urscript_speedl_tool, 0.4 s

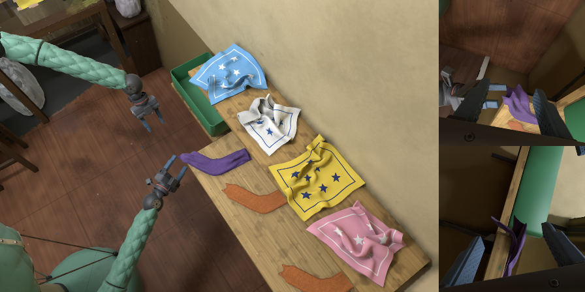R -202 1304 543, 49 1 87, -44 -86 25, 78. L -305 1218 695, 33 84 -42, 78 1 62, 58. Base. Camera 2079, -2 90 43, 100 2 0

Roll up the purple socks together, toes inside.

speedl(in_tool([-0.005, -0.004, 0.087, 0.00, 0.00, 0.00]), a=5) # right
rq_move(74) # right
speedl(in_tool([0.000, 0.000, 0.000, 0.00, 0.00, 0.00]), a=5) # left
rq_move(120) # left
set_base([0.000, 0.000, 0.000])
